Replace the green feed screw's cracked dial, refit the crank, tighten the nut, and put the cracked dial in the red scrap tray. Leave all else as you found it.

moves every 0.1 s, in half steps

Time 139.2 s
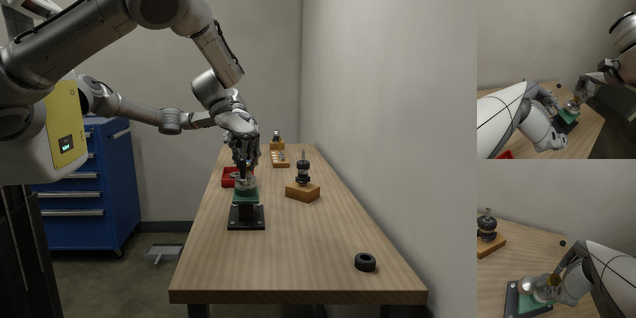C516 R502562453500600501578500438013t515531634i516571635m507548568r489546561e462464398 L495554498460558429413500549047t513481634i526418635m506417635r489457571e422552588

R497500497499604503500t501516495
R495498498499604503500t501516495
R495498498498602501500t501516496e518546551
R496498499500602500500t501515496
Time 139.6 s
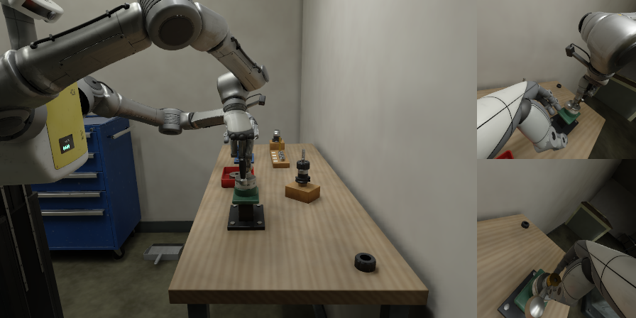C516 R502562453500600500503500400012t515531634i516571635m507548568r489547560e466472409 L495554498460558429413500549047t513481634i526418635m506417635r489457571e422552588

R496498499500602500500t501516495
R495498498501602502500t500515496i502484495
R495500498501602502500t500515496
R496500499502602499500t501516496e514546486
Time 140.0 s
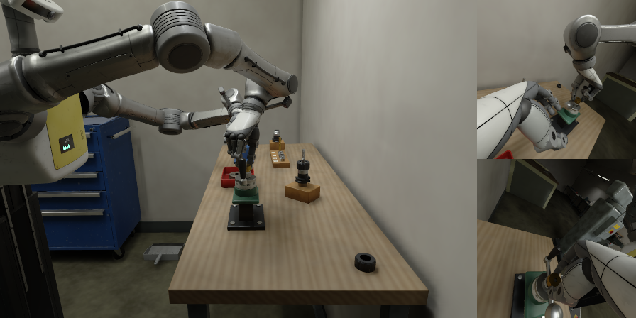C516 R502562453499600500433499426013t515531634i516571635m507548568r489547560e470483411 L495554498460558429413500549047t513481634i526418635m506417635r489457571e422552588

R496498499502602499500t501516495
R497500497502602499500t501516495
R501500496502602499500t501516495
R501500491502602499500t501515496i502489497
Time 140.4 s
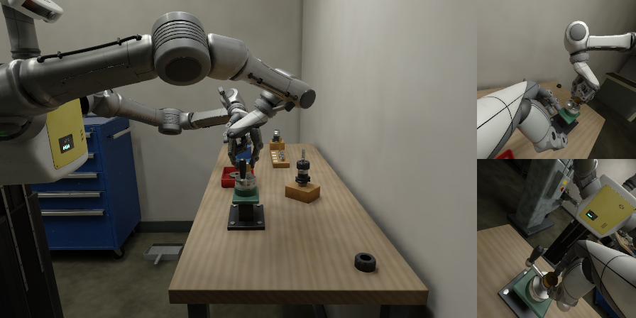C516 R502562454500600500400500492011t515531634i517568634m507548568r489547560e472489402 L495554499460557429413500549047t513481634i526418635m506417635r489457571e422552588

R500500487502590499500t500506499i501495499
R499500485502570499500t500499500i500502500
R496500489502526499500
R495500493502480499500i500501500e504504524
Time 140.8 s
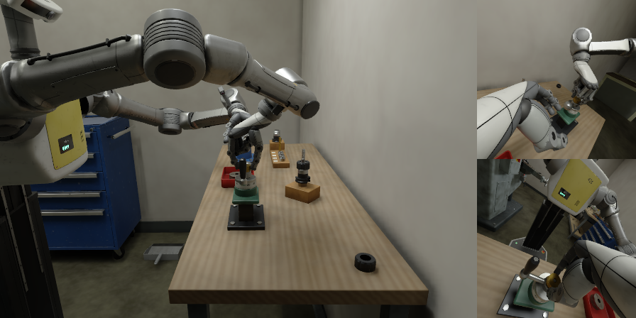C516 R502562452500600500404500526016t515528634i516571634m507548568r489547560e471490390 L495554497460558429413500549047t513481634i526418635m506417635r489457571e422552588

R497498499502448499500t500501500
R499498503500436500500t500502500i500503501m500499506r500498505
R498500501499432498500t501509498i501496499m499499511r500497510
R497500499499432498500t501515496i501489497m500499507r500498506
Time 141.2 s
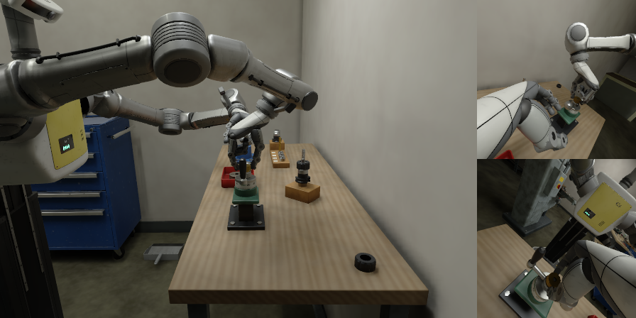C516 R502562453500600500402500481013t515530634i517572635m507547576r489544568e472490400 L495554498460557429413500549047t513481634i526418635m506417635r489457571e422552588

R497498497500434500500t502518495i502485496m500501499r500500499
R495498498500440500500t501516496i502485496m500500497r500500497
R496498495499460498500t501516496m500500497r500500497
Rt501515496m500500497r500501497
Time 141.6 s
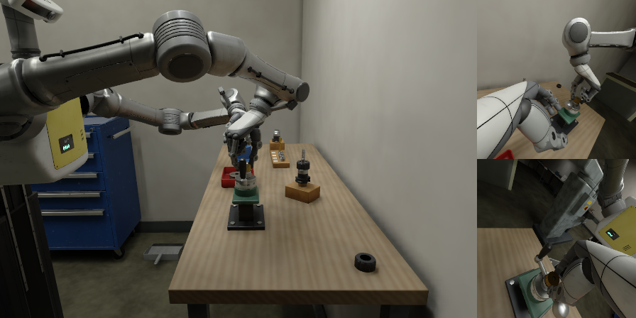C516 R502562453500600500414500449011t516532634i516571635m507547573r489544565e471488407 L495554498460557429413500549047t513481634i526418635m506417635r489457571e422552588

Rt501515496m500500497
Rt501515496m500500497r500501497
Rt501516495i503484495m500501497
Rt503531488i506471488m500501499
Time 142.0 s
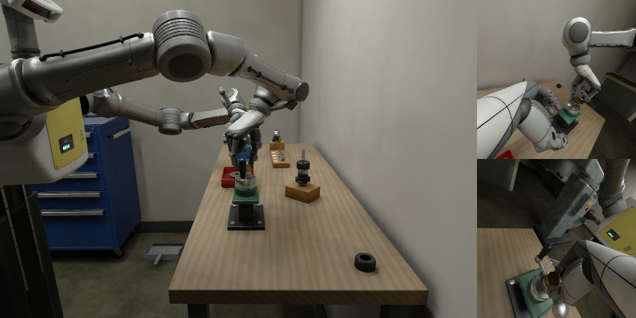C516 R502562453500600500415500448011t516532634i517571635m507548569r489546561e471488407 L495554498460558429413500549047t513481634i526418635m506417635r489457571e422552588

R500498494500498500500t506545476i509457476
Rt506547475i502456474r500501500
Rt507547474i494460476m500500499
Rt507547474i503457475r500501499
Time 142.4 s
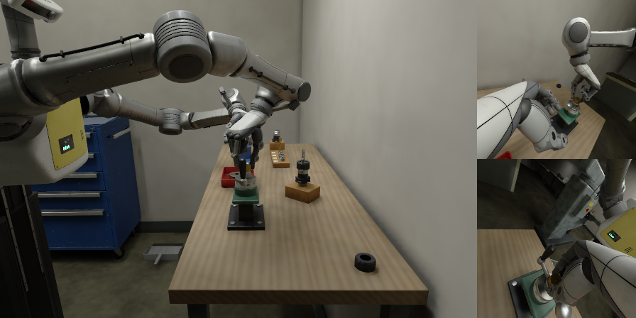C516 R503562452499600500415500447010t516533634i520569634m507548569r489546561e471488407 L495554497460558429413500549047t513481634i526418635m506417635r489457571e422552588

Rt507547474i505457476
R491498503500510500500t507546474
R491498503500522500500t507546474
R491498503500530500500t508546474
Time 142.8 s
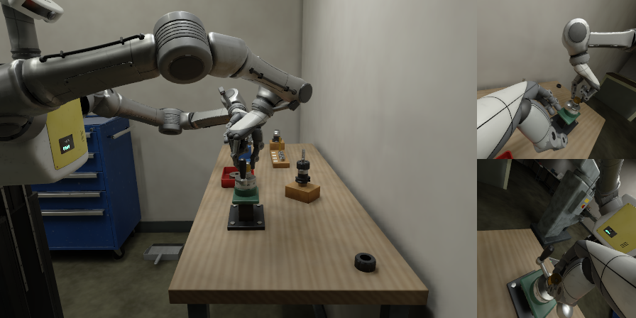C516 R503562452500600499410499455010t516533634i519570634m507548568r489547560e471488406 L495554498460558429413500549047t513481634i526418635m506417635r489457571e422552588

R491498503502532499500t508546474e503510490
R491498505502534499500t508546474
R491498505502534499500t508546474
R493498505502532499500t508547474i506457476
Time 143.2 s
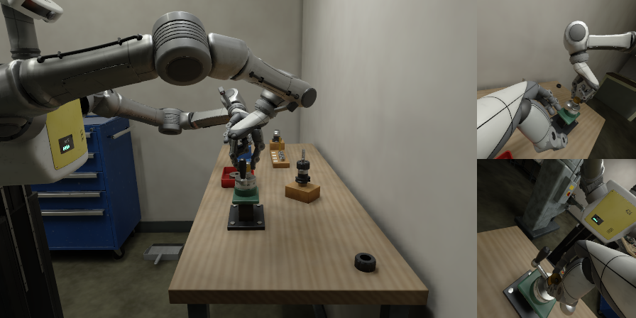C516 R503562452500600499403500477010t516533634i519570634m507548568r489547560e471489403 L495554498460558429413500549047t513481634i526418635m506417635r489457571e422552588

R493498505502532499500t508547474
R492498507503534501500t508546474
R492498507501534502500t508547474
R494498506500534500500t509547474
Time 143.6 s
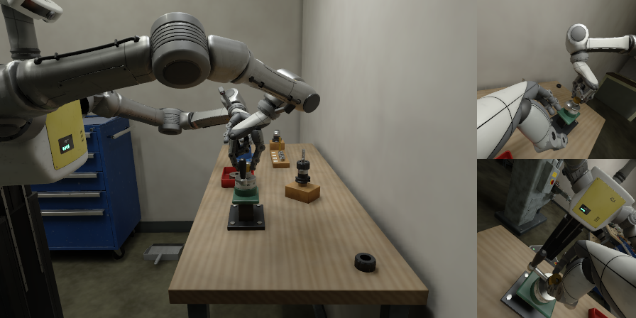C516 R503562451500600499400500499009t516534633i519569634m507548568r489547560e472490398 L495554497460558429413500549047t513481634i526418635m506417635r489457571e422552588

R493496509502534499500t509547474
R496496506500488500500t506545475
Rt506544475
R495496515500490500500t506542476
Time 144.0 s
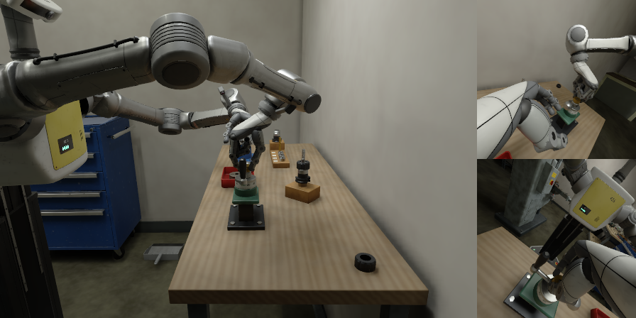C516 R503562449499600498400499497004t516537632i518566633m507548568r489547560e472490398 L495554497460558429413500549047t513481634i526418635m506417635r489457571e422552588

Rt506542476
Rt506542476
Rt506542476
Rt502525489i503476490
Rt500502499i500498499
